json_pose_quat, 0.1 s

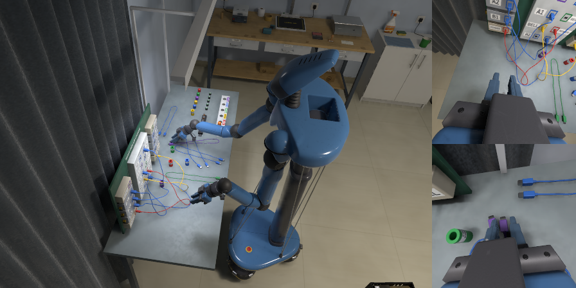R 737 -338 30, 71 7 -70, 10 -99 0, 27. L 466 309 252, 71 0 -71, 0 -100 0, 22. Base. Camera 276 1291 1686, 6 -70 -71, -99 -14 5
{"right": {"position": [0.737, -0.338, 0.030], "rotation": [0.021, -0.922, -0.047, -0.384], "gripper": 0.027}, "left": {"position": [0.466, 0.309, 0.252], "rotation": [0.001, -0.923, 0.003, -0.384], "gripper": 0.022}, "base": [0.000, 0.000, 0.000]}

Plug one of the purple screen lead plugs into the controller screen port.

{"right": {"position": [0.735, -0.338, 0.019], "rotation": [0.021, -0.922, -0.045, -0.383], "gripper": 0.026}, "left": {"position": [0.465, 0.309, 0.252]}}
